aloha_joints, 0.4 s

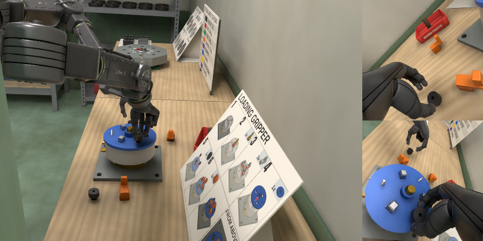R joints 99 28 -115 94 98 -42 -4, 520 -41 982, -6 -18 -98, 40 90 -19, 28, tips 12 19 105, 20 59 105, 5 59 105, -9 36 48, -18 35 43. L joints 81 62 -111 118 31 -54 81, 487 241 912, 0 0 -100, -100 0 0, 34, tips 12 -16 104, 19 -62 105, 5 -63 105, -8 -34 55, -18 -33 50. Torso joints 789. Base. Camera 538 -916 1447, 10 90 -43, 99 -8 7
[1.418, 1.090, -1.942, 2.063, 0.542, -0.938, 1.415, 0.42, 0.012, -0.016, 0.104, 0.019, -0.062, 0.105, 0.005, -0.063, 0.105, -0.008, -0.034, 0.055, -0.018, -0.033, 0.050, 1.725, 0.489, -2.016, 1.642, 1.705, -0.735, -0.071, 0.35, 0.012, 0.019, 0.105, 0.020, 0.059, 0.105, 0.005, 0.059, 0.105, -0.009, 0.036, 0.048, -0.018, 0.035, 0.043, 0.789, 0.000, 0.000, 0.000]

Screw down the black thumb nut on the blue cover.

[1.402, 1.083, -1.945, 2.052, 0.523, -0.931, 1.428, 0.42, 0.013, -0.016, 0.104, 0.019, -0.062, 0.105, 0.005, -0.063, 0.105, -0.008, -0.034, 0.055, -0.017, -0.033, 0.049, 1.533, 0.393, -1.773, 1.322, 2.043, -1.181, -1.286, 0.25, 0.013, 0.023, 0.105, 0.020, 0.059, 0.106, 0.005, 0.057, 0.105, -0.009, 0.034, 0.055, -0.017, 0.033, 0.050, 0.795, 0.000, 0.000, 0.000]
